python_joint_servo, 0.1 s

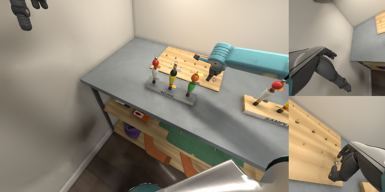R joints 75 71 -80 97 41 -84 101, 502 -526 884, 2 -5 -100, 37 -93 6, 19, tips 17 23 106, 17 71 108, 6 44 74. L joints 118 20 -63 94 70 -114 58, 500 92 1245, 3 14 -99, -100 6 -2, 96, tips 15 12 123, 21 -106 124, 4 -106 125. Torso joints 278. Base. Head -19 50. Camera 152 -25 1328, 60 -21 -77, -33 -95 0
right.servo_j([1.305, 1.247, -1.388, 1.694, 0.710, -1.471, 1.755])
right.gripper.move(0.019)
right.move_thumb(0.017, 0.023, 0.106)
right.move_index(0.017, 0.071, 0.108)
right.move_middle(0.006, 0.044, 0.074)
left.servo_j([2.065, 0.341, -1.100, 1.635, 1.224, -1.997, 1.019])
left.gripper.move(0.096)
left.move_thumb(0.015, 0.012, 0.123)
left.move_index(0.021, -0.106, 0.124)
left.move_middle(0.004, -0.106, 0.125)
torso.move(0.278)
base.move(0.000, 0.000, 0.000)
head.move(-0.333, 0.880)

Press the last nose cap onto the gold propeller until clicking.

right.servo_j([1.302, 1.247, -1.389, 1.694, 0.708, -1.468, 1.756])
right.gripper.move(0.020)
right.move_index(0.017, 0.071, 0.107)
head.move(-0.330, 0.880)
